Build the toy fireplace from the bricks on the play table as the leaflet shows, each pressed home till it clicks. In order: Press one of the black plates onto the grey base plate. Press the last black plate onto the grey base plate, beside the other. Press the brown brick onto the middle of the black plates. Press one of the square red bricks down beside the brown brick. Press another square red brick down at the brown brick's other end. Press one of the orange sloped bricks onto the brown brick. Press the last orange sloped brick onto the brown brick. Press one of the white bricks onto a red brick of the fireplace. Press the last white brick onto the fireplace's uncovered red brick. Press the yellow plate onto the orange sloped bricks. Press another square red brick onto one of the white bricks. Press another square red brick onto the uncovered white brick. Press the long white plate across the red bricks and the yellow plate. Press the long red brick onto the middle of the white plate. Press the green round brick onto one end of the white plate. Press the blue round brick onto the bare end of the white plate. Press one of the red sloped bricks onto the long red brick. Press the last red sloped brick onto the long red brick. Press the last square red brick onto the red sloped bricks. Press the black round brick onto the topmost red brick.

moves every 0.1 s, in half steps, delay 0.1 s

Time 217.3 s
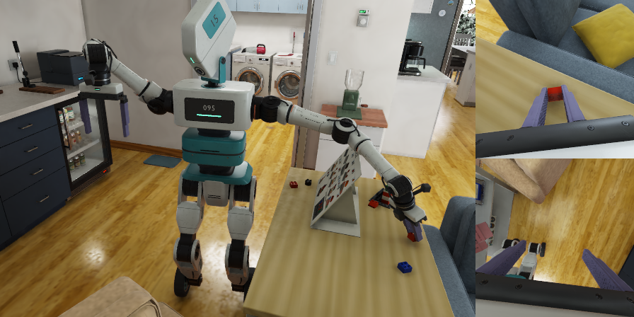C525 R394610531500600500401500515128e366551601 L677697517547587514531499405031e611613567

L512456596501482503500
L514460600501482503500
L516464601501480503500
L516466601501480503500e511472575
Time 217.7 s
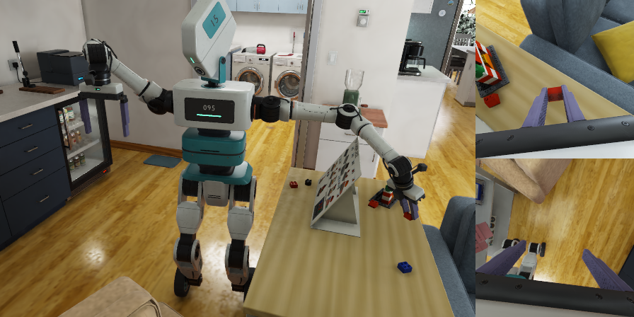C525 R394610531500600500401500515128e366551601 L681687538544587520543499410031e617604585

L513468602501482503500e505476573
L513468602502482501500e500474570
L515468603503480499500e495476565
L515470603503480499500e493480561
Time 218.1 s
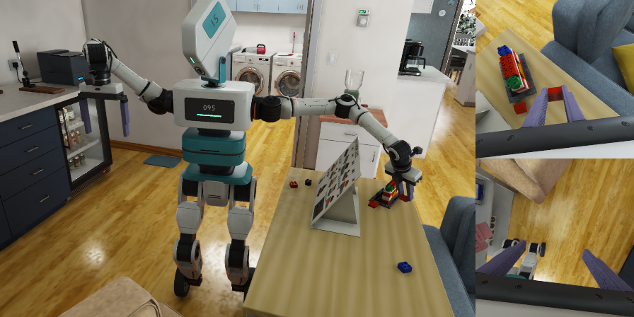C525 R394610531500600500401500515128e366551601 L684679563540588527558500418031e618597605

L514474604502482501500e491482560
L514478604500482500500
L515486603501480498500
L514494595503482499500
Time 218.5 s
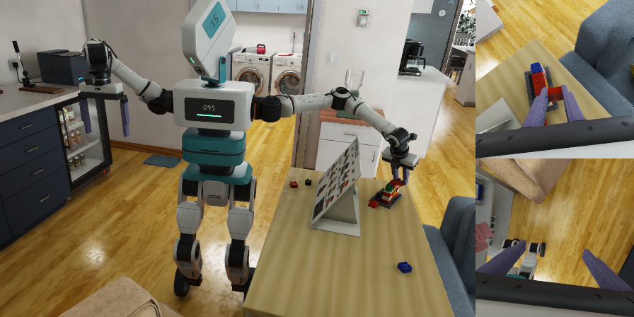C525 R394610531500600500401500515128e367551601 L687674583536587532567500426031e617593615

L510508572503486499500
L506518544501490498500e497504512
L502516520e500512507
Le501506503
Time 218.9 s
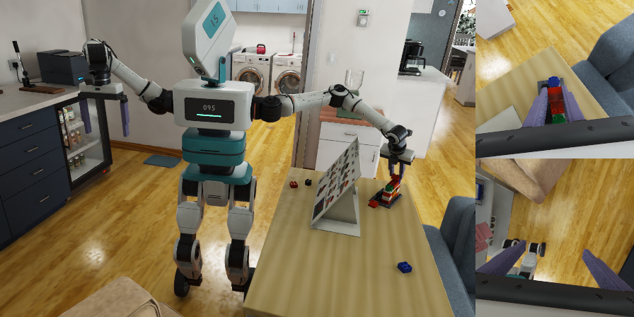C525 R394610531500600500401500515128e366551601 L689677597534587537574500433031e615592621

L500500500
hold
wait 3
L499500497
hold
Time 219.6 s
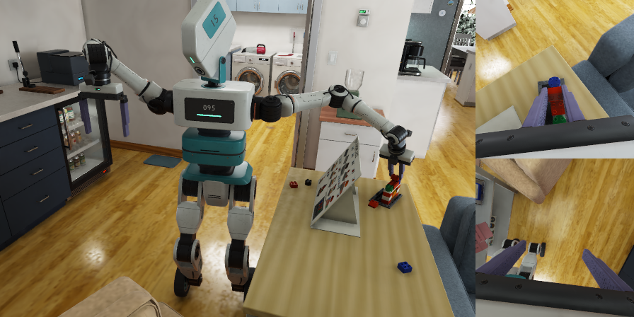C525 R394610531500600500401500515128e366551601 L689677597534587537574500433031e615592621

hold
hold
L502508501
L502514501
L502514501
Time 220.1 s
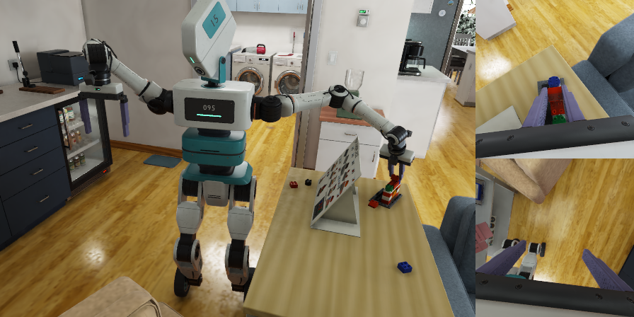C525 R394610531500600500401500515128e366551601 L689677597534587537574500433031e615593621

L500510500
L500506500
hold
hold
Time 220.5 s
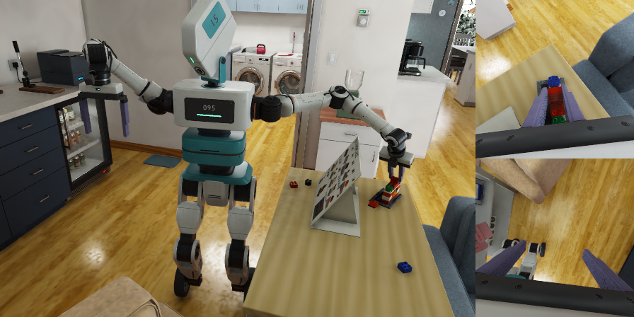C525 R393610531500600500401500515128e366551601 L689679597534587537574500433031e615593620

L500514500
L500524500
L500528500
L500528500
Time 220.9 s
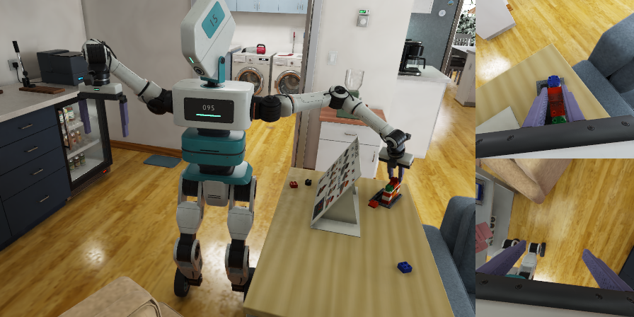C525 R393610531500600500401500515128e366551601 L689680597535586537574499433031e616593619

hold
L500526500
L500514500
L500502500
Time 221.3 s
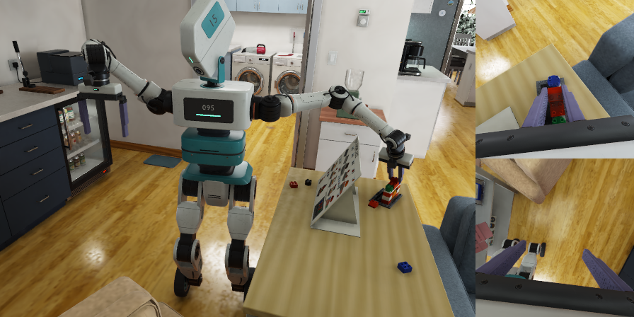C525 R393610531500600500401500515128e366551601 L689680597535586537574499433031e616593619

L500498500
hold
L500498500500500500500
hold
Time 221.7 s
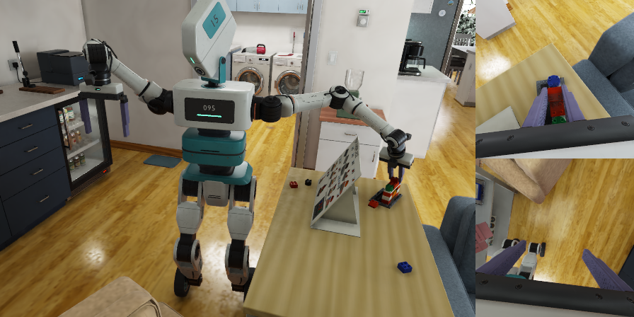C525 R394610531500600500401500515128e367551601 L689680597534587537574500433031e616593619

hold
L499500502500500500516
hold
hold
L500498500
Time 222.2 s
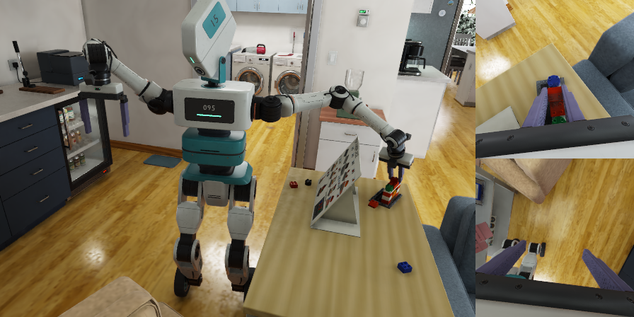C525 R394610531500600500401500515128e366551601 L689680597534587537574500433031e616593620

hold
hold
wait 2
L499478497499500502500
L497450493497502505500
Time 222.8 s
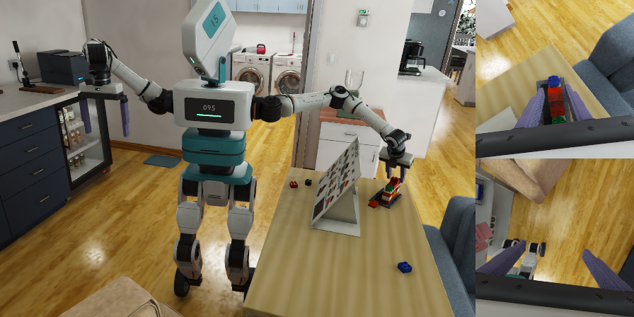C525 R394610531500600500401500515128e366551601 L689680597534587537574500433047e615592620

L489430487493502508500e492488521
L483426473492504509500e492488516
L471450447491504511500e498494499
L460484424491504511500e507504481
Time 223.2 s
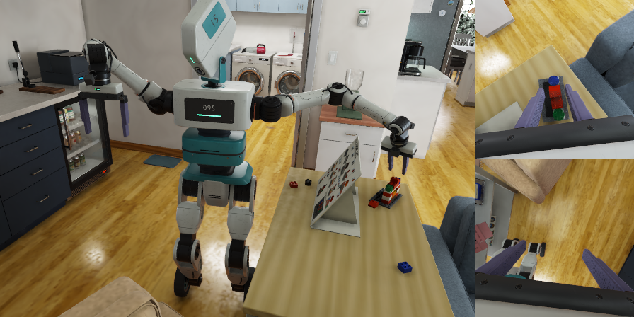C525 R394610531500600500401500515128e367551601 L687666594530590532573500431047e614590623

L454512414493504512500e510514471
L454524414491504511500
L455526416491506511500
L458524423491506511500
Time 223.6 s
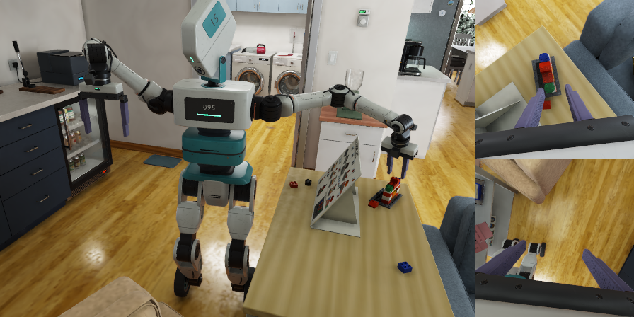C525 R394610531500600500401500515128e366550601 L678666576523594525570502429047e616592618

L465520439492504509500
L476514455494502506500
L487506476
hold
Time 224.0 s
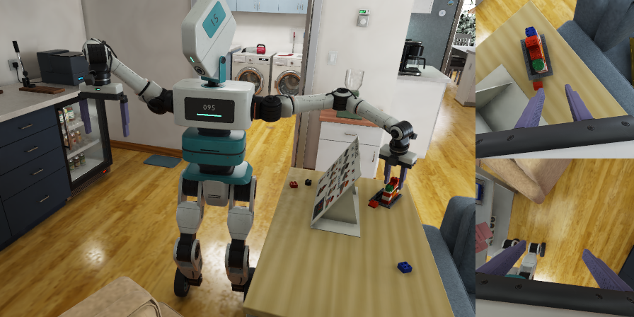C525 R394610531500600500401500515128e366550601 L670671562518596520568502427047e617594611

hold
hold
hold
B499500500
B491500503
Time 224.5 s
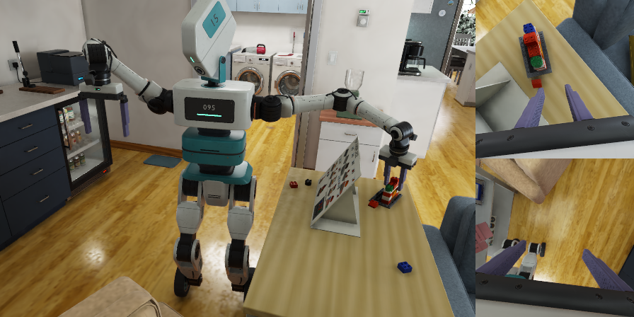C525 R394610531500600500401500515128e366550601 L669671562518597519568502426047e617594611

B478500507
B463500512
B451499516
B445499518
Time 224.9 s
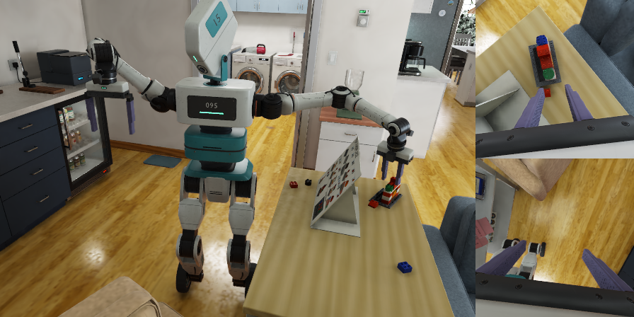C525 R399610542500600500401500511128e369550611 L673671582517596520570502429047e620594630

B446499517
B451499515
B462499513
B476500508
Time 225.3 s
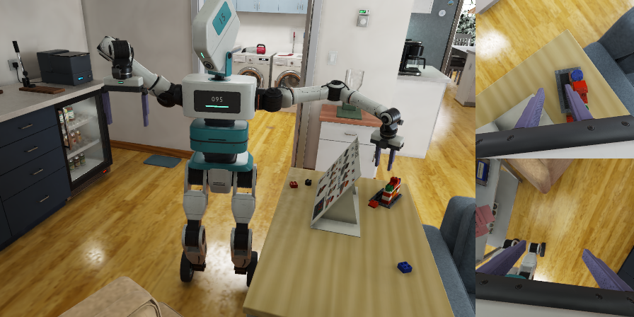C525 R404610559500600500400500507128e372550624 L677671611516597520573502432047e621594653

hold
hold
hold
hold
